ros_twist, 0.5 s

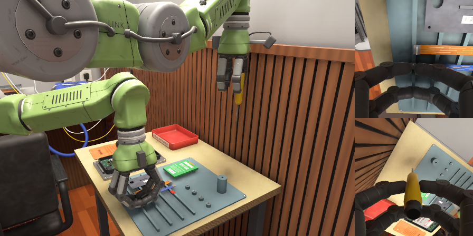R 627 -87 1061, 0 0 -100, -89 -46 0, 11, tips 19 -14 130, 18 13 131, -18 6 130, -18 -6 130. L 370 -45 834, -4 -16 -99, 99 -14 -2, 2, tips 18 8 130, 18 -11 131, -18 -5 130, -18 5 130. Base. Camera 116 -478 1218, 61 72 -34, 76 -65 0

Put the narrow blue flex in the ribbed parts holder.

right_twist: {linear: {x: 0.000, y: 0.000, z: 0.000}, angular: {x: 0.00, y: 0.00, z: 0.00}}
right_gripper: {position: 0.000}
right_thumb: {thumb_x: 0.000, thumb_y: 0.000, thumb_z: 0.000}
right_index: {index_x: 0.000, index_y: 0.000, index_z: 0.000}
right_middle: {middle_x: 0.000, middle_y: 0.000, middle_z: 0.000}
right_ring: {ring_x: 0.000, ring_y: 0.000, ring_z: 0.000}
left_twist: {linear: {x: 0.001, y: 0.000, z: 0.000}, angular: {x: 0.00, y: 0.00, z: 0.00}}
left_gripper: {position: 0.007}
left_thumb: {thumb_x: 0.000, thumb_y: 0.018, thumb_z: 0.009}
left_index: {index_x: 0.000, index_y: -0.025, index_z: 0.012}
left_middle: {middle_x: 0.000, middle_y: -0.026, middle_z: 0.013}
left_ring: {ring_x: 0.000, ring_y: 0.025, ring_z: 0.013}
cmd_vel: {linear: {x: 0.000, y: 0.000}, angular: {z: 0.000}}
